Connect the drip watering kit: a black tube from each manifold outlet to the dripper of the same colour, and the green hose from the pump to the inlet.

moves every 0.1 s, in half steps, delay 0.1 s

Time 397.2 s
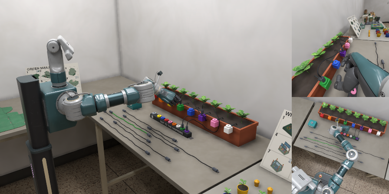C521 R541669669550574546569499427016t517525606i517569608m506543574r490540566l479539560e490622587

R500520451470464526500
R498518452467464523500
R497520453467464519500
R495520452465464517500
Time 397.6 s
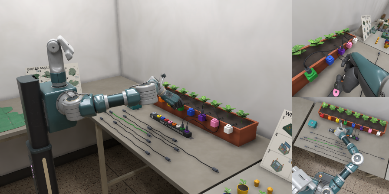C521 R540674658524589538585499447016t517525606i517569608m506543574r490540566l479539560e493619574

R495520452463464516500
R494518453462464515500
R492520454462462512500
R491520453463462509500
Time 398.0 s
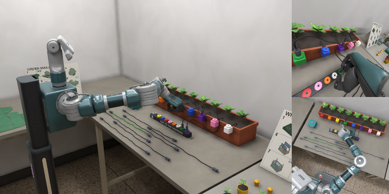C521 R538679648506598518596499470016t517525606i517569608m506543574r490540566l479539560e494617567

R491518453460464506500
R489518454461464503500
R488518455461464500500
R488520455460464499500
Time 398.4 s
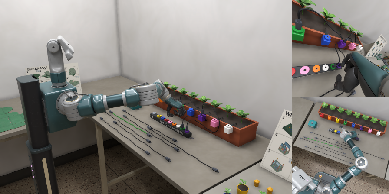C521 R536683638500600492600500496016t517525606i517569608m506543574r490540566l479539560e494616563

R486520456459464494500
R486522456461464493500
R486526456461464490500
R487528458461464490500
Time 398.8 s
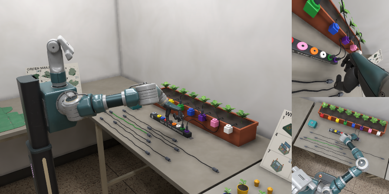C521 R534688628508594466598499521016t517525606i517569608m506543574r490540566l479539560e494615561

R488532462464464486500
R490534468465466485500
R489538474470470485500
R491540480476476487500
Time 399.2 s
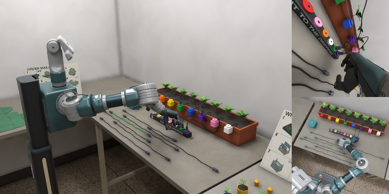C521 R533694619526581447589500545016t517525606i517569608m506543574r490540566l479539560e494615560

R492540486484484492500
R494536492492492496500
R497524495
hold
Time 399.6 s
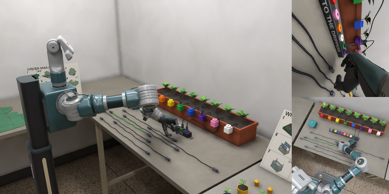C521 R532701617536574443584500554016t517525606i517569608m506543574r490540566l479539560e494618562

R497500500
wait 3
R498498501
R500498503
hold
